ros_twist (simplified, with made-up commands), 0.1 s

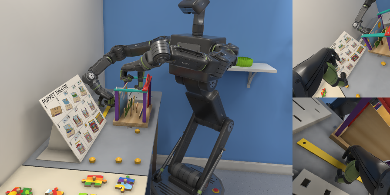R 414 -350 815, 0 0 -100, -68 73 1, 23, tips 16 21 106, 17 73 108, 6 44 74, -10 40 66, -21 39 60. L 631 115 1103, 5 -26 -96, -16 95 -27, 26, tips 16 -18 107, 16 -76 108, 6 -43 74, -10 -40 66, -21 -39 59. Base. Camera 1314 907 1413, -66 -68 -32, -72 69 2

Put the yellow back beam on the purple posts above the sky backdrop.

right_twist: {linear: {x: 0.002, y: -0.004, z: -0.056}, angular: {x: 0.00, y: 0.00, z: 0.00}}
right_gripper: {position: 0.023}
right_thumb: {thumb_x: 0.000, thumb_y: 0.000, thumb_z: 0.000}
right_index: {index_x: 0.000, index_y: 0.000, index_z: 0.000}
right_middle: {middle_x: 0.000, middle_y: 0.000, middle_z: 0.000}
right_ring: {ring_x: 0.000, ring_y: 0.000, ring_z: 0.000}
right_little: {little_x: 0.000, little_y: 0.000, little_z: 0.000}
left_twist: {linear: {x: 0.000, y: 0.000, z: 0.000}, angular: {x: 0.00, y: 0.00, z: 0.00}}
left_gripper: {position: 0.027}
left_thumb: {thumb_x: 0.000, thumb_y: 0.000, thumb_z: 0.000}
left_index: {index_x: 0.000, index_y: 0.000, index_z: 0.000}
left_middle: {middle_x: 0.000, middle_y: 0.000, middle_z: 0.000}
left_ring: {ring_x: 0.000, ring_y: 0.000, ring_z: 0.000}
left_little: {little_x: 0.000, little_y: 0.000, little_z: 0.000}
cmd_vel: {linear: {x: 0.000, y: 0.000}, angular: {z: 0.00}}
